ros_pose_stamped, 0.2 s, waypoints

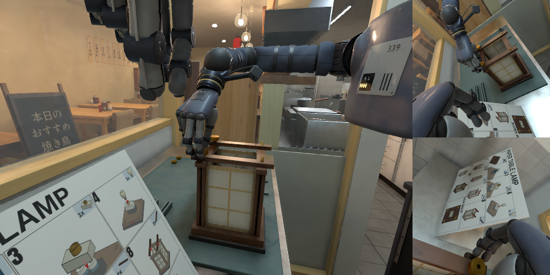R 512 58 235, 0 0 -100, 42 91 0, 29, tips 9 24 124, 24 67 125, 6 69 126, -10 41 57, -22 41 51. L 521 370 384, 0 0 -100, 0 100 0, 20, tips 15 -29 124, 24 -65 125, 6 -64 125, -10 -40 66, -21 -39 60. Base. Camera 482 520 380, 4 -97 -24, -100 -5 2
right_pose: {position: {x: 0.5119, y: 0.0579, z: 0.2350}, orientation: {x: -0.212, y: -0.977, z: -0.001, w: 0.000}}
right_gripper: {position: 0.0289}
right_thumb: {thumb_x: 0.0087, thumb_y: 0.0244, thumb_z: 0.1238}
right_index: {index_x: 0.0242, index_y: 0.0673, index_z: 0.1248}
right_middle: {middle_x: 0.0061, middle_y: 0.0692, middle_z: 0.1258}
right_ring: {ring_x: -0.0096, ring_y: 0.0410, ring_z: 0.0568}
right_little: {little_x: -0.0216, little_y: 0.0408, little_z: 0.0512}
left_pose: {position: {x: 0.5210, y: 0.3697, z: 0.3838}, orientation: {x: -0.001, y: -1.000, z: 0.001, w: 0.000}}
left_gripper: {position: 0.0202}
left_thumb: {thumb_x: 0.0148, thumb_y: -0.0292, thumb_z: 0.1241}
left_index: {index_x: 0.0236, index_y: -0.0646, index_z: 0.1252}
left_middle: {middle_x: 0.0065, middle_y: -0.0642, middle_z: 0.1251}
left_ring: {ring_x: -0.0098, ring_y: -0.0403, ring_z: 0.0661}
left_little: {little_x: -0.0214, little_y: -0.0391, little_z: 0.0597}
base: {forward: 0.0000, left: 0.0000, turn_left: 0.000}

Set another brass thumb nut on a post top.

right_pose: {position: {x: 0.5115, y: 0.0581, z: 0.2350}, orientation: {x: -0.212, y: -0.977, z: -0.001, w: 0.000}}
right_gripper: {position: 0.0382}
right_thumb: {thumb_x: 0.0137, thumb_y: 0.0204, thumb_z: 0.1238}
right_index: {index_x: 0.0241, index_y: 0.0732, index_z: 0.1257}
right_middle: {middle_x: 0.0061, middle_y: 0.0742, middle_z: 0.1258}
right_ring: {ring_x: -0.0097, ring_y: 0.0406, ring_z: 0.0621}
right_little: {little_x: -0.0218, little_y: 0.0394, little_z: 0.0557}
left_pose: {position: {x: 0.5209, y: 0.3699, z: 0.3837}, orientation: {x: -0.001, y: -1.000, z: 0.001, w: 0.000}}
left_gripper: {position: 0.0204}
left_thumb: {thumb_x: 0.0147, thumb_y: -0.0291, thumb_z: 0.1245}
left_index: {index_x: 0.0233, index_y: -0.0645, index_z: 0.1257}
left_middle: {middle_x: 0.0065, middle_y: -0.0641, middle_z: 0.1251}
left_ring: {ring_x: -0.0099, ring_y: -0.0402, ring_z: 0.0653}
left_little: {little_x: -0.0208, little_y: -0.0392, little_z: 0.0591}
base: {forward: -0.0001, left: 0.0000, turn_left: 0.000}
